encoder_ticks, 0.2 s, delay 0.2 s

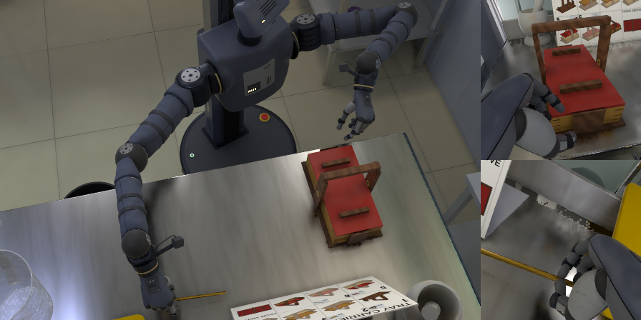R joints 101 65 -81 48 92 -65 5, 632 -607 906, 15 21 -97, 94 -33 7, 0, tips 18 36 106, 19 54 108, 6 45 63, -10 41 57, -21 41 52. L joints 109 64 -85 130 83 -51 75, 455 96 952, 3 -57 -82, -97 18 -16, 18, tips 15 -24 124, 15 -70 125, 6 -44 74, -10 -40 66, -21 -39 59. Torso joints 465. Base. Camera 1041 -676 2396, -40 27 -87, 53 85 1
3194,2791,1125,2599,3098,1307,2104,0,18,36,106,19,54,108,6,45,63,-10,41,57,-21,41,52,3286,2777,1084,3531,2995,1463,2901,18,15,-24,124,15,-70,125,6,-44,74,-10,-40,66,-21,-39,59,465,0,0,2048

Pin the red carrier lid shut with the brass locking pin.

3204,2910,1128,2745,3185,1296,2161,0,18,43,103,20,49,105,6,45,63,-10,42,57,-21,41,51,3285,2777,1083,3531,2993,1464,2902,18,15,-24,124,15,-70,125,6,-44,74,-10,-40,66,-21,-39,59,466,0,0,2048
